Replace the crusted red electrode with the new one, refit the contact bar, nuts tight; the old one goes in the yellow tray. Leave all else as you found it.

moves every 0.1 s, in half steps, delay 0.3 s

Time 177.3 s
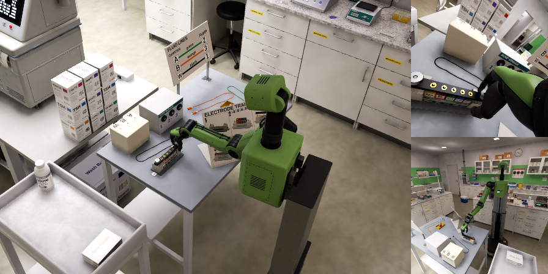C542 R476903669500600500444500583025t515519624i517576626m507543574r490540566e549841605

R509500465499496497500i500490500
R485500465500490500500i500493500
R465500474500488500500i501495499
R461502494500492500500i501499500
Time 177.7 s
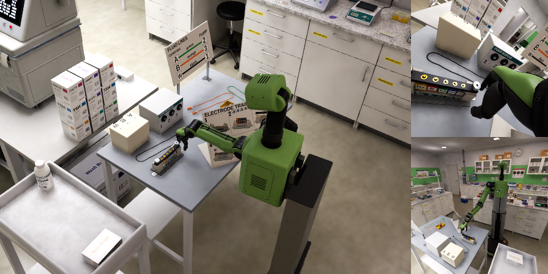C542 R484903669500600500448500586027t515519624i514579625m507543574r490540566e555844605

R468502514500496500500i501502500
R483502523500500500500i500504501
R500498530500506500500i500505500
R520498530500510500500i499505500
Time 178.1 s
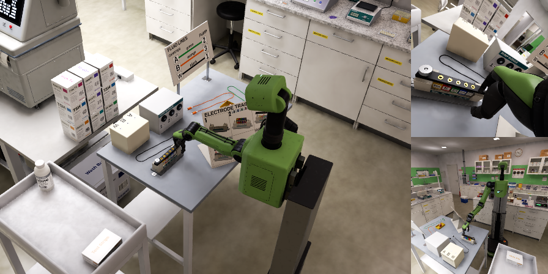C542 R479903664500600500443500582023t515519624i515570625m507543574r490540566e553844603

R535500526500510500500i498506500
R545500511501510498500
R545500491i498496500
R529502473500500500500i499492500
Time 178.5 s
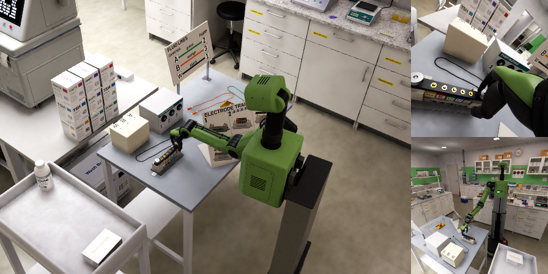C542 R476903669500600500445500583025t515519624i517576625m507543574r490540566e548841605

R504500465500494500500i500491500
R479500467500492500500i500494500
R464502478500490500500i501496500
R460502498500492500500
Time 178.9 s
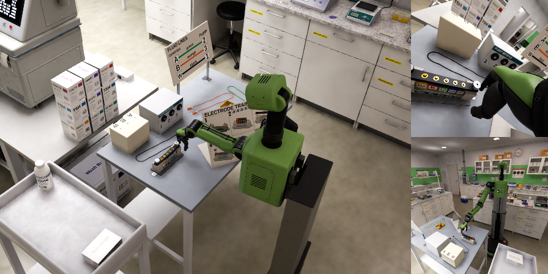C542 R484903669500600500448500585027t515519624i514579626m507543574r490540566e556844604

R469502517i501502500
R484500526500502500500i500504500
R502500531500506500500i500507500
R520500528500508500500
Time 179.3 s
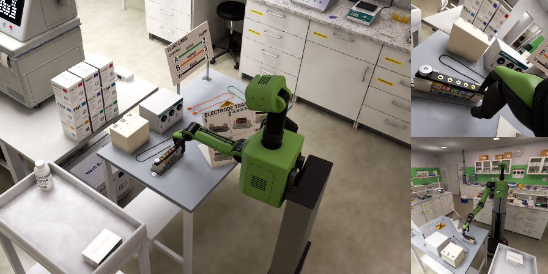C542 R478903665500600500442500582023t515519624i515570625m507543574r490540566e552844603

R537500525501510498500i498508501
R549500513501510498500
R547502492
R527502473500500500500i498492499
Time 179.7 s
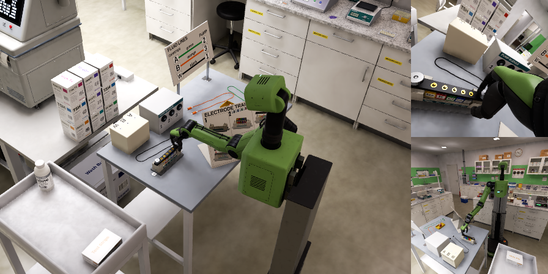C542 R476903669500600500444500583024t515519624i518573625m507543574r490540566e548841605

R501500463500494500500i500491499
R475500467500490500500i500494499
R461502479498490499500i501497500
R461502500498492499500
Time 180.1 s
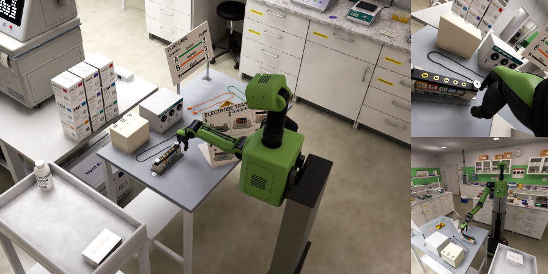C542 R484903668500600500447500585027t515519624i513578625m507543574r490540566e556845603

R470502520
R487500529500502500500i500504501
R507500534500508500500i500506501
R527500529500510500500i499507501
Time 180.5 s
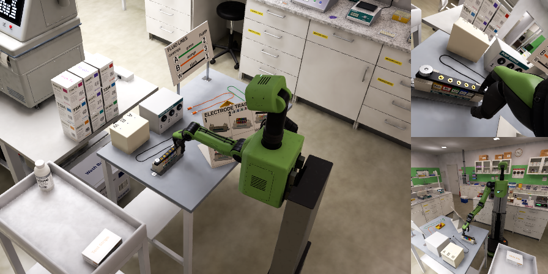C542 R478903665501600500442500582023t515519624i515571625m507543574r490540566e552844603

R541500522500510500500i498507500
R546502505500508500500
R541502485i498494500
R520500469500498500500i499491500
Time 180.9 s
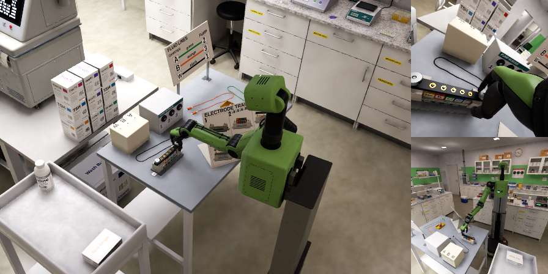C542 R476903669500600500445500583026t515519624i517578626m507543574r490540566e548841606

R494500463500494500500i500492500
R471500470498490499500
R460502483498490499500i501498500
R463502506500492500500
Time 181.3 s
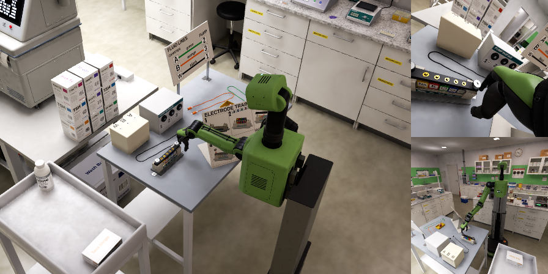C542 R484903667500600501447499585026t515519624i513577626m507543574r490540566e556845603

R473502521500498500500i501502500
R492500529500504500500i500504500
R510500533500508500500i500506500
R527500527500510500500i499506500
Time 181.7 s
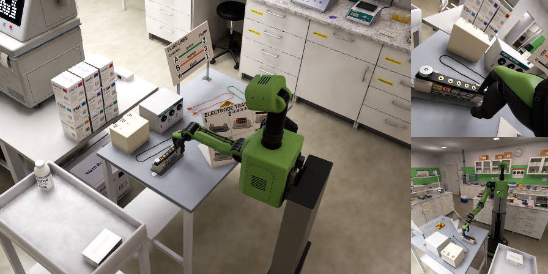C542 R478903665501600500442500582023t515519624i515571625m507543574r490540566e552844603

R543500521501510498500i498505500
R549502519501512498500
R542502514500510500500i498494500
R519498506500506500500i499495500
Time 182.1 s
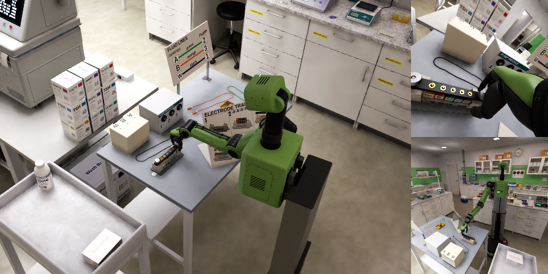C542 R477903670500600500445500584027t515519624i517578625m507543574r490540566e549841606

Ri500497500
R496500498
hold
R501500498
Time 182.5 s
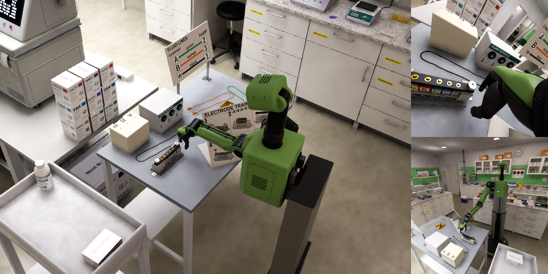C542 R485904673500600500451500587026t515519624i514577625m507543574r490540566e554842607

R499500487500496500500
R495498472500494500500
R494498465500492500500
R491500466500492500500
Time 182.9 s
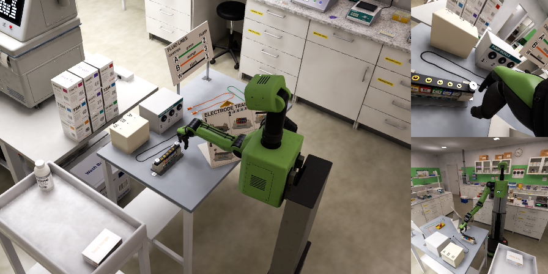C542 R484904673501600500451500587025t515519624i515575625m507543574r490540566e554842607

R476502470500490500500
R463502480500488500500
R459502500i501502501
R466502518i501503501
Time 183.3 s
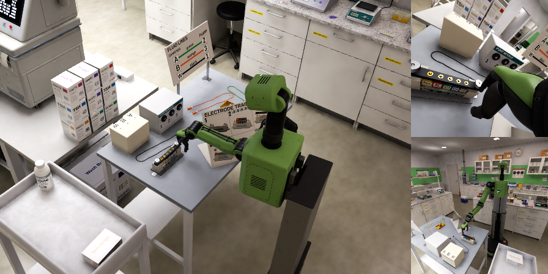C542 R484903667501600500447500585025t515519624i514575625m507543574r490540566e556845603

R487502529500502500500i501503500
R509500534500508500500i500503500
R526498526500510500500
R540500517500510500500i498503500
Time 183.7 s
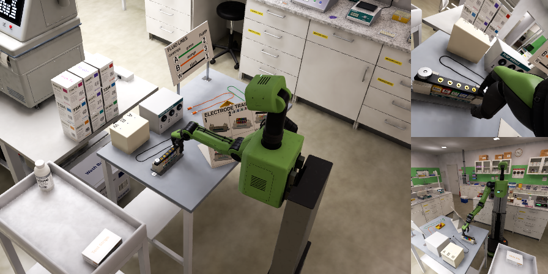C542 R476903666501600500442500582024t515519624i515573626m507543574r490540566e550843604

R544502499500508500500i498497500
R537502481i498492499
R516502468500496500500i499490499
R492500464500492500500i500490499
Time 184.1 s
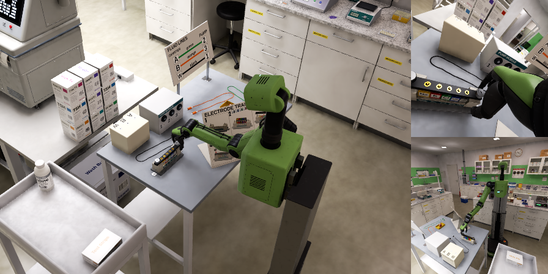C542 R479903671500600500447500585029t515519624i516583626m507543574r490540566e550841606

R471498472498490499500
R459502484498490499500i501497500
R465502506500494500500i501500500
R477502523i500502501
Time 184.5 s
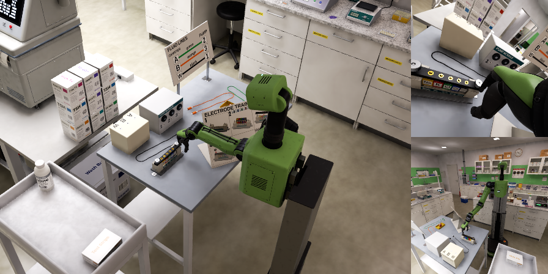C542 R483903665500600500445500584024t515519624i514572625m507543574r490540566e555845602

R496500529500504500500i500504501
R513498530500508500500i500504501
R533498525500510500500i499506500
R546500520501510498500i498507500
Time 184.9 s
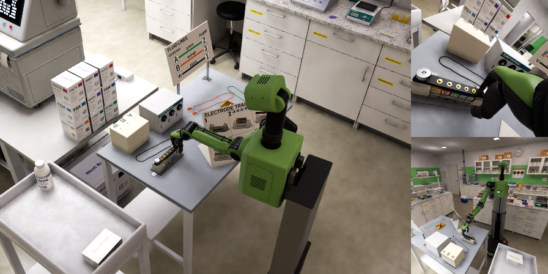C542 R476904666500600500442500582023t515519624i515571625m507543574r490540566e549842604

R552502505501508498500i497503500
R542504483i497494499
R515502465498496499500i498490499
R486498461500492500500i499491499
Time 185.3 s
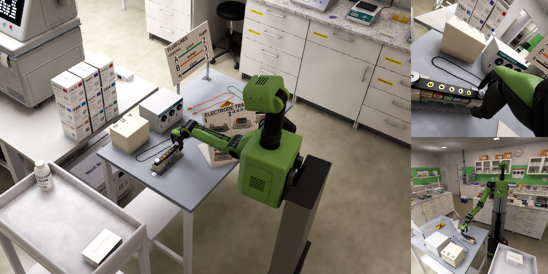C542 R478903670500600501446500584029t515519624i517583626m507543574r490540566e550841606

R465498474500490500500i500495500
R456502490500490500500i501499501
R462502503498492499500
R468502508500494500500i501502500
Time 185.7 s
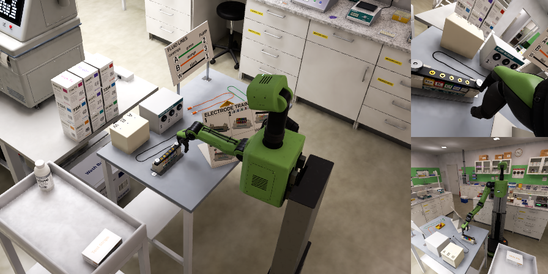C542 R484903666500600500446500584025t515519624i514574625m507543574r490540566e556845603

R481498524500500500500
R494498543500506500500i500501500
R514498548500512500500
R535500539500514500500
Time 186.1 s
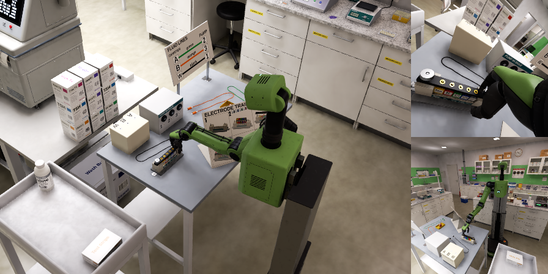C542 R474904666500600500440500580025t515519624i515574625m507543574r490540566e547841604

R550500515500512500500
R553498493500510500500
R534498486500506500500
hold
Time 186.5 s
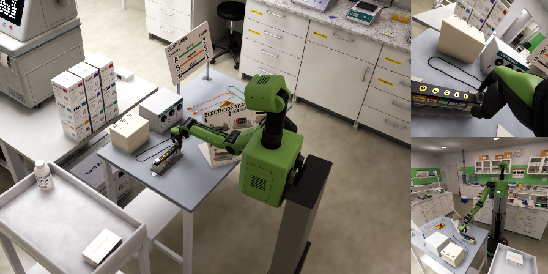C542 R478904675501600500448500585025t515519624i515575625m507543574r490540566e549839608

R498502499500500500500
hold
R497502501500498500500
R485498504504488495500
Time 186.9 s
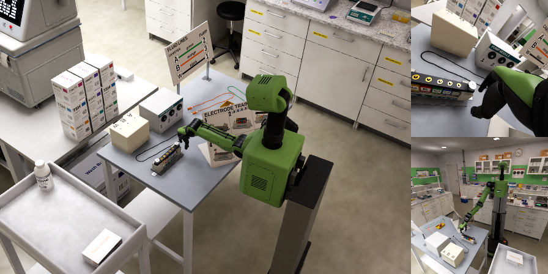C542 R485903673501600500451500587025t515519624i515575625m507543574r490540566e554842607

R472498505510474491500t500503500i500497500
R468500504518458484500t500504500i500495499r500500499
R472502499525446478500t500502500i500498500r499500500
R479500493530442476500t500504499i501495499r500500499
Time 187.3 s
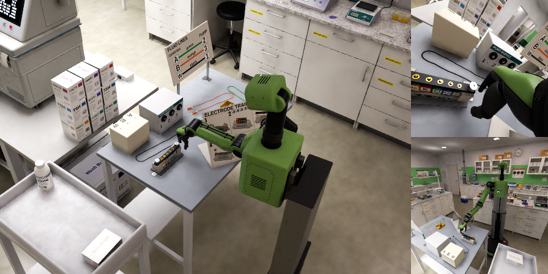C542 R483904673502600501447500585025t515519624i515575625m507543574r490540566e552841607

R487502490532442477500t501510498i502489498m500500497r500500497
R490502489529448478500t501516497i502483496
R491502490525460482500t500496501i500502501m500500501r500500501
R496502494513478490500t499491502i499505501
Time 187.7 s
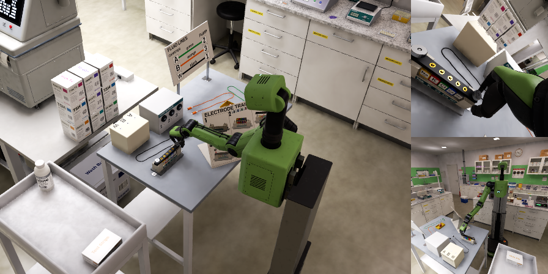C542 R477904674512597522419497559020t515522624i515572625m507543574r490540566e548840606

R500500496504492495500t499496502i499502501
Rt500508499i500492498m500501499r500500499
Rt501516496i502484496m500500497r500500497
Rt500505500i500496500m499500501r500500501
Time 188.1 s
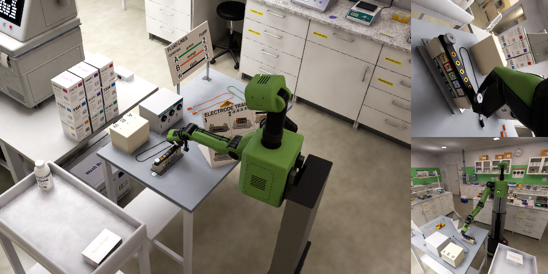C542 R476904673515589542405500533016t515525624i516570625m507543573r490540565e548842604

Rt500497501i500502501
R501500498t500503499i500496499m500500501r500500501
Rt501511497i502489497m500500497r500500497
Rt501514495i502485495r500500497
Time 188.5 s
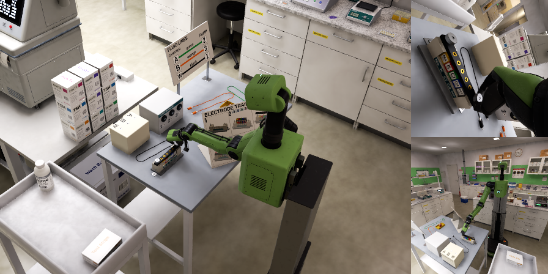C542 R476904673515589543405501532008t515531623i515566625m507543572r490540564e548842604

R500500500499502502500m500500497r500500497
R499500502489514506500t501513496i502485496m500500497r500500497
R500498504479530508500m500500497
R499496506475540513500m500500497r500500497
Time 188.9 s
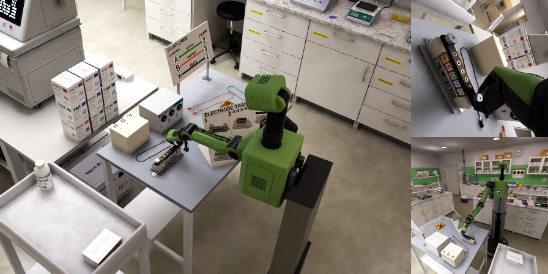C542 R476904673515589543405501532007t515532623i516566625m506543571r490540563e548842604

R501498507472548519500m500500497r500501497
R503498508470556524500
R506498507470562529500t503514496m500500497r500501498
R508500506472566534500
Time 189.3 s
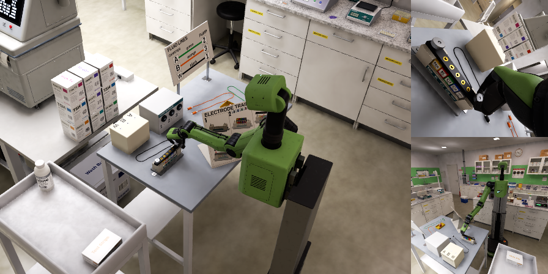C542 R476904674516595528413500550007t515532623i516565625m506543568r490540560e545839606

R510500507475566537500m500501498r500501498
R512500503480560541500
R513502501486552542500
R511502500490544544500m500501499r500501500
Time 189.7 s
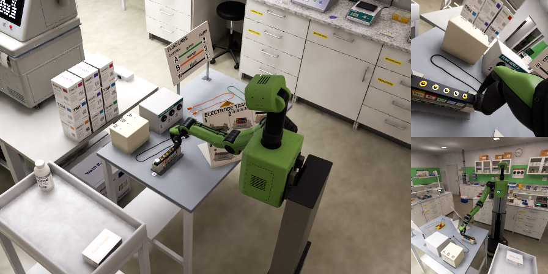C542 R476904674501600501444499583007t515532623i516565625m506543565r490542557e545837608

R512502498492536543500
R509502500495520526500
hold
R503500499499502502500
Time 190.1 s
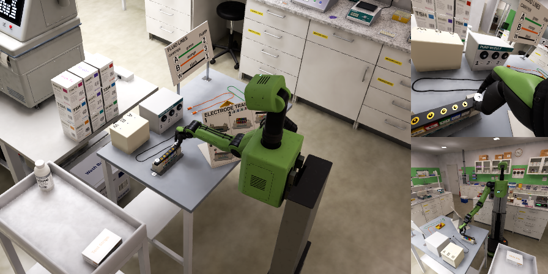C542 R476904674464593495485499599008t515532623i516565625m506545563r490543556e555843606

hold
hold
Rt502510497i501489497
R504498500t500503499i500496499
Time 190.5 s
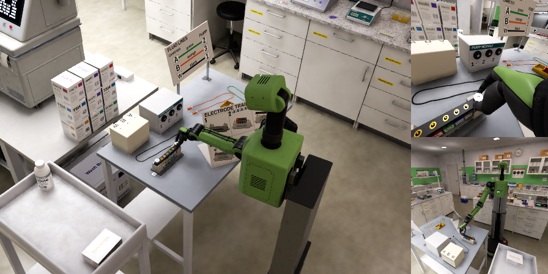C542 R476904674456590496491500600008t515532623i516565625m506545563r490543556e556844605

Rt500499500i500501500
R502498501502496494500t500498500i500502500
R496498500506476470500t500497500i500503500
R487498499512450446500t500496500i500504500
R482498497521428437500t500491501i500507500m500499505r500498504
R485498494529414438500t500492501i500504500m500499506r500499505
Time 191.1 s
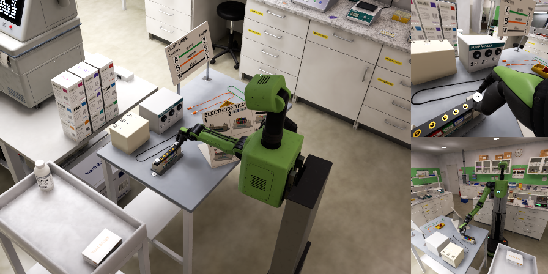C542 R477904674458591496490500600011t515531624i516567625m506545563r490543556e556844605

R491498492538408447500t500494501i499502500m500500506r500499505
R496500489545408456500t500497500i499500500m500500506r500499505
R498502488545420467500m500500505r500499505
R500502491538440477500t500499500m500499504r500499504
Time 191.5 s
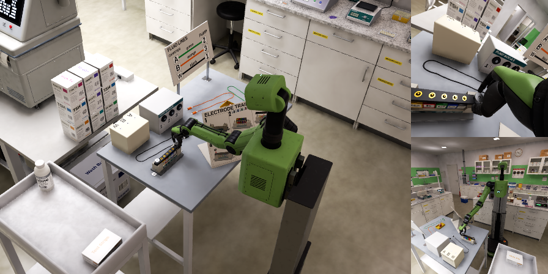C542 R476904674501600502443499582021t515523624i516573625m506544567r490542559e545837608

R498502495523466488500m500500502
Rt500504500i500496500
Rt500505500i500495500
R502500501500500500500t500505500i500495500
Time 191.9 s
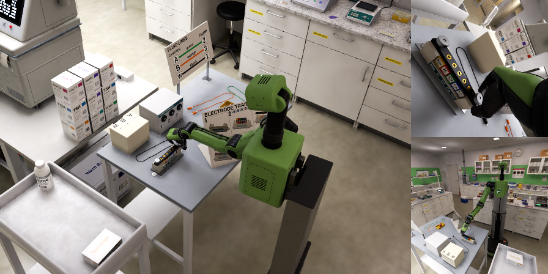C542 R476904673515591539407500537023t515520624i515574625m506544573r490541565e547841604

Rt500505500i500495500
R503500499t500504500i500495500
Rt500504500i500495500
Rt500504500i500499500
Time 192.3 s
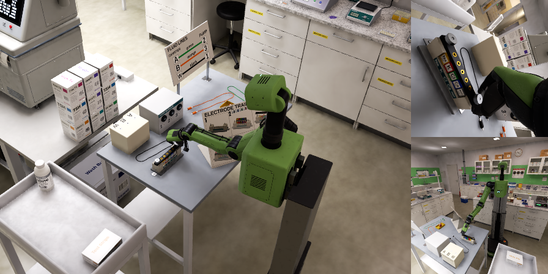C542 R475904673515589543405500532017t515524624i515569625m506544574r490540566e548842604

Rt500504500
Rt500504500
Rt500501499i500497499
Rt500506498i501490498m500500499r500500499
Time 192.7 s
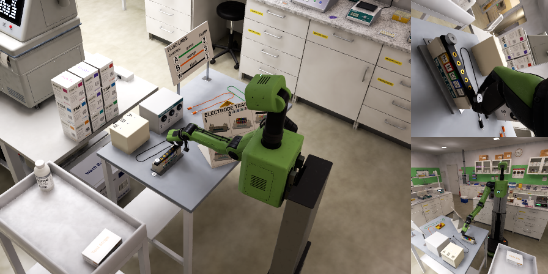C542 R476904673515589543405500532011t515529625i515567626m506544574r490540566e548842604

Rt501512496i502484495m500500497r500500497
R500500500497502501500t501516495i503480494
R501498503489514504500i503482494m500500497r500500497
R500498504481528509500m500500497r500500497
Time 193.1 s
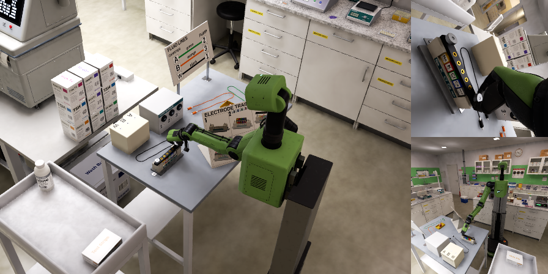C542 R476904673515589543405500532009t515531624i515567626m506544574r490540566e548842604

R500498504474540515500m500500497
R502496505471550518500m500500497r500500497
R505496509468556523500t504515495i502483495m500500497
R508498508470562529500m500500497r500501497
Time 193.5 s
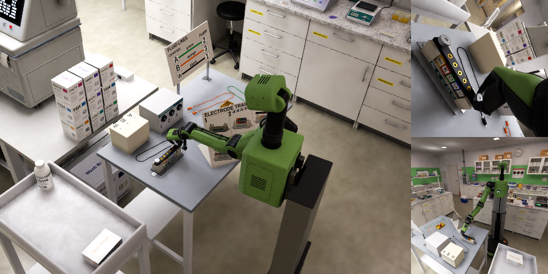C542 R476904674516594531411500545007t514532624i516565625m507544570r490541561e546839606

R510498507472566534500
R511498505475566537500t506516495i502484495m500500497r500501498
R512500503480560541500
R514502502485554544500t508516495m500501498r500501499
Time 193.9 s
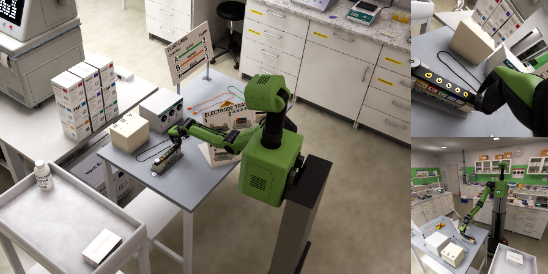C542 R475904674504600504439500579007t512532624i516564625m507544566r490541558e545837608

R513502499490544544500
R513502499491536540500
R511502500495522526500
Rt510515495r500501499
